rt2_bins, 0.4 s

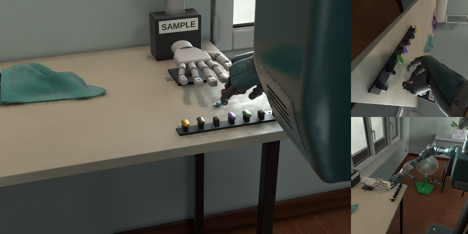R 584 -26 33, 65 -9 -75, 4 100 -9, 25, tips 18 28 124, 21 90 125, 5 46 118, -9 33 67, -20 34 60. Base. Camera -444 301 534, 88 -15 -46, -17 -98 -2

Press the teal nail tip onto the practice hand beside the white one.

0 142 132 124 138 83 109 188 128 128 128 128 128 128 128 128 128 128 128 128 128 128 128 128 128 128
